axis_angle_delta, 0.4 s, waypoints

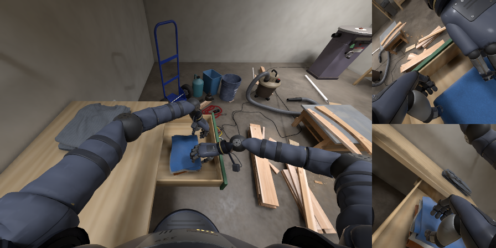R 407 -65 783, 1 31 -95, 3 95 31, 34, tips 15 22 124, 21 71 125, 4 71 125, -12 72 122, -27 74 109. L 569 -70 783, 1 31 -95, 4 95 31, 34, tips 15 -23 125, 21 -72 125, 4 -72 125, -12 -72 122, -27 -74 109. Base. Head 0 49. Camera 128 0 1391, 66 0 -75, 0 -100 0

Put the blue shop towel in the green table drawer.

right position: 1.3 -5.7 6.0; rotation: 1.00 -0.04 -0.01 13.8; gripper: 3.5; thumb: 0.0 0.0 0.0; index: 0.0 0.0 0.0; middle: 0.0 0.0 0.0; ring: 0.0 0.0 -0.1; little: 0.0 0.0 0.0
left position: 0.4 9.5 10.9; rotation: -1.00 0.02 0.02 18.1; gripper: 3.5; thumb: 0.0 0.0 0.0; index: 0.0 0.0 0.0; middle: 0.0 0.0 0.0; ring: 0.0 0.0 0.0; little: 0.0 0.0 0.0
base: 0.0 0.0 0.0
